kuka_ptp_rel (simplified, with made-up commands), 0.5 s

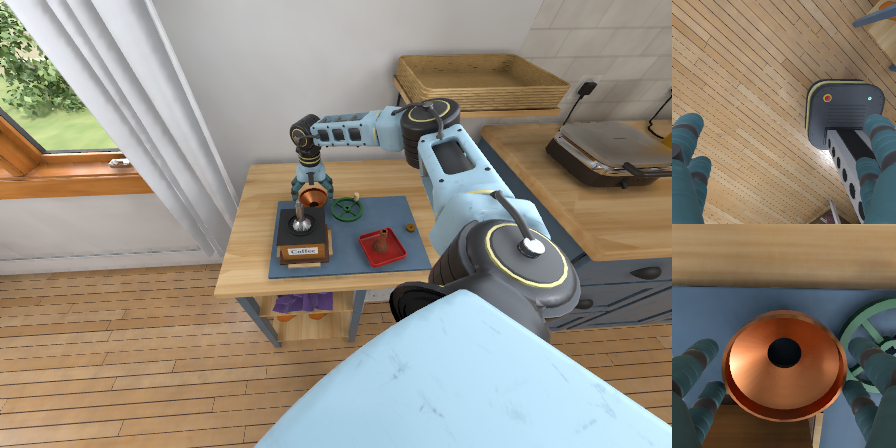R joints 93 54 -112 69 -81 72 -36, 546 -403 857, 1 0 -100, -65 -76 -1, 94, tips 18 -55 131, 19 55 131, -19 54 131, -19 -55 131. L joints -56 84 77 128 -79 109 -56, 328 373 1045, 0 0 -100, 0 -100 0, 112, tips 19 66 131, 19 -66 131, -19 -66 131, -19 66 131. Torso joints 681. Base. Head -46 50. Camera 107 -55 1377, 45 -46 -76, -72 -70 0

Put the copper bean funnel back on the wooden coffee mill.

R: PTP_REL {A1 -0.03, A2 -0.04, A3 0.01, A4 -0.08, A5 0.02, A6 0.00, A7 -0.04}
R: GRIP(80.9)
R: SET_thumb({thumb_x 0.0, thumb_y 9.4, thumb_z 0.0})
R: SET_index({index_x 0.0, index_y -6.6, index_z 0.0})
R: SET_middle({middle_x 0.0, middle_y -7.6, middle_z 0.0})
R: SET_ring({ring_x 0.0, ring_y 8.2, ring_z 0.1})
L: PTP_REL {A1 -0.01, A2 0.05, A3 -0.01, A4 -0.03, A5 0.01, A6 -0.01, A7 0.02}
